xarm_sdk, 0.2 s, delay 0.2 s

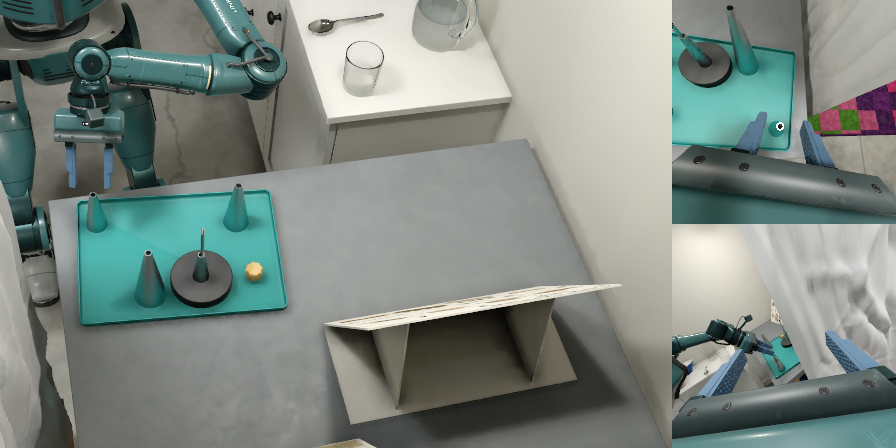R 358 -324 290, 57 82 -7, 80 -57 -17, 110. L 419 -17 134, 55 -18 -81, -31 -95 0, 47. Base. Camera 1453 -144 1530, -49 30 -82, 35 93 13
right.set_servo_cartesian([358.3, -324.3, 290.3, -112.0, -79.2, -13.1])
right.set_gripper_position(850)
left.set_servo_cartesian([419.4, -16.8, 134.1, -179.8, -35.4, -18.1])
left.set_gripper_position(365)
base.move(0.0, 0.0, 0.0)

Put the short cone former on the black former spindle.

right.set_servo_cartesian([358.3, -324.4, 290.2, -112.1, -79.2, -13.1])
left.set_servo_cartesian([419.8, -15.8, 101.9, -179.8, -35.4, -18.1])
base.move(-0.1, 0.1, 0.0)
